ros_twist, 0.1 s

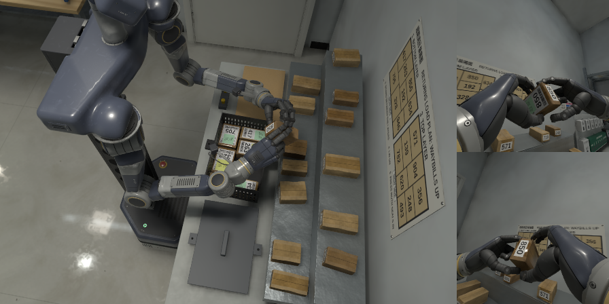R 501 -50 352, 47 82 -34, 51 6 86, 76, tips 15 1 124, 24 92 126, 7 92 125, -10 42 63, -22 40 57. L 510 -15 340, 32 -94 -12, -52 -6 -85, 55, tips 15 -11 124, 24 -82 126, 6 -81 125, -10 -42 56, -22 -42 51. Base. Camera 448 -649 1312, -8 47 -88, 98 18 0

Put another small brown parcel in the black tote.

right_twist: {linear: {x: -0.023, y: -0.149, z: 0.020}, angular: {x: 0.00, y: 0.00, z: 0.00}}
right_gripper: {position: 0.076}
right_thumb: {thumb_x: 0.000, thumb_y: 0.000, thumb_z: 0.000}
right_index: {index_x: 0.000, index_y: 0.000, index_z: 0.000}
right_middle: {middle_x: 0.000, middle_y: 0.000, middle_z: 0.000}
right_ring: {ring_x: 0.000, ring_y: 0.000, ring_z: 0.000}
right_little: {little_x: 0.000, little_y: 0.000, little_z: 0.000}
left_twist: {linear: {x: -0.001, y: 0.007, z: 0.000}, angular: {x: 0.00, y: 0.00, z: 0.00}}
left_gripper: {position: 0.040}
left_thumb: {thumb_x: 0.000, thumb_y: 0.000, thumb_z: 0.000}
left_index: {index_x: 0.000, index_y: 0.000, index_z: 0.000}
left_middle: {middle_x: 0.000, middle_y: 0.000, middle_z: 0.000}
left_ring: {ring_x: 0.000, ring_y: 0.000, ring_z: 0.000}
left_little: {little_x: 0.000, little_y: 0.000, little_z: 0.000}
cmd_vel: {linear: {x: 0.000, y: 0.000}, angular: {z: 0.00}}
